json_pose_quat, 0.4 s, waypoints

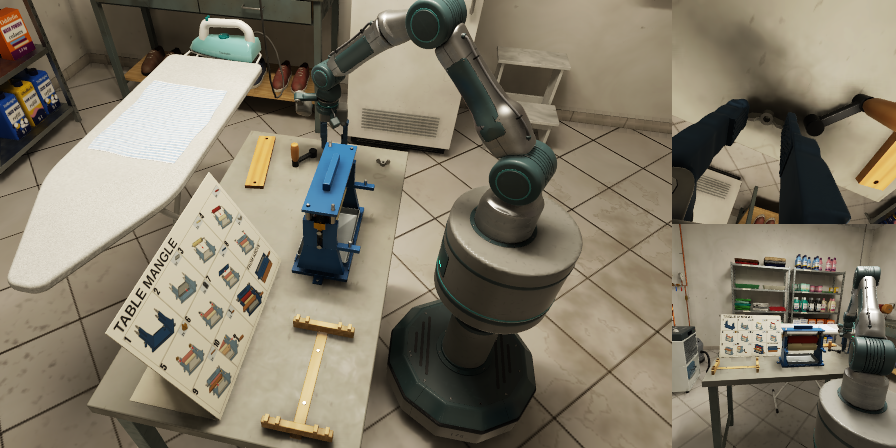R 564 -268 41, 1 -1 -100, 98 20 1, 44. Base. Camera 320 943 919, 12 -70 -71, -98 -19 2
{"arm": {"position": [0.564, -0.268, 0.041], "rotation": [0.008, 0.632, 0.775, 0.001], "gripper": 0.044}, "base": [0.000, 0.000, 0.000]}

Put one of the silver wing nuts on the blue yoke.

{"arm": {"position": [0.554, -0.233, 0.132], "rotation": [0.038, 0.451, 0.892, 0.000], "gripper": 0.036}}
